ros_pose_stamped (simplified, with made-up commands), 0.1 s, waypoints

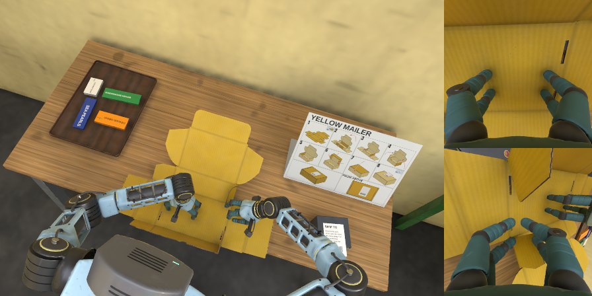R 444 -139 866, 0 52 -86, -3 86 52, 7, tips 19 -11 131, 19 12 131, -19 32 135, -19 -11 131. L 418 48 817, 0 0 -100, 1 100 0, 80, tips 18 48 131, 19 -48 131, -19 -48 131, -19 48 131. Base. Camera 20 -94 2085, 48 5 -88, 30 -95 10
right_pose: {position: {x: 0.4444, y: -0.1391, z: 0.8659}, orientation: {x: -0.016, y: 0.963, z: 0.268, w: 0.005}}
right_gripper: {position: 0.0071}
right_thumb: {thumb_x: 0.0186, thumb_y: -0.0113, thumb_z: 0.1309}
right_index: {index_x: 0.0186, index_y: 0.0120, index_z: 0.1309}
right_middle: {middle_x: -0.0186, middle_y: 0.0325, middle_z: 0.1347}
right_ring: {ring_x: -0.0186, ring_y: -0.0113, ring_z: 0.1307}
left_pose: {position: {x: 0.4181, y: 0.0476, z: 0.8172}, orientation: {x: 0.007, y: 1.000, z: 0.001, w: 0.000}}
left_gripper: {position: 0.0801}
left_thumb: {thumb_x: 0.0183, thumb_y: 0.0479, thumb_z: 0.1312}
left_index: {index_x: 0.0186, index_y: -0.0483, index_z: 0.1312}
left_middle: {middle_x: -0.0186, middle_y: -0.0478, middle_z: 0.1312}
left_ring: {ring_x: -0.0186, ring_y: 0.0479, ring_z: 0.1312}
base: {forward: 0.0000, left: 0.0000, turn_left: 0.000}

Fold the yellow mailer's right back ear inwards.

right_pose: {position: {x: 0.4510, y: -0.1604, z: 0.8666}, orientation: {x: -0.009, y: 0.964, z: 0.265, w: 0.002}}
right_gripper: {position: 0.0067}
right_thumb: {thumb_x: 0.0187, thumb_y: -0.0114, thumb_z: 0.1310}
right_index: {index_x: 0.0186, index_y: 0.0125, index_z: 0.1308}
right_middle: {middle_x: -0.0186, middle_y: -0.0005, middle_z: 0.1257}
right_ring: {ring_x: -0.0186, ring_y: -0.0114, ring_z: 0.1306}
left_pose: {position: {x: 0.4239, y: 0.0486, z: 0.8422}, orientation: {x: -0.005, y: 1.000, z: 0.000, w: 0.001}}
left_gripper: {position: 0.0811}
left_thumb: {thumb_x: 0.0185, thumb_y: 0.0490, thumb_z: 0.1312}
left_index: {index_x: 0.0186, index_y: -0.0485, index_z: 0.1313}
left_middle: {middle_x: -0.0186, middle_y: -0.0479, middle_z: 0.1313}
left_ring: {ring_x: -0.0186, ring_y: 0.0480, ring_z: 0.1312}
base: {forward: -0.0001, left: -0.0001, turn_left: 0.000}
